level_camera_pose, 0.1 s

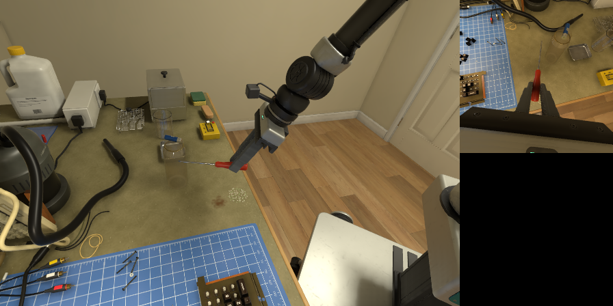R 43 418 472, -47 88 3, 7 0 100, 21. Camera 582, 4 63 78, 100 -7 0
R511604368453588503507500600021

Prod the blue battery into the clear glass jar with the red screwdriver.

R515598376454589504510500600000
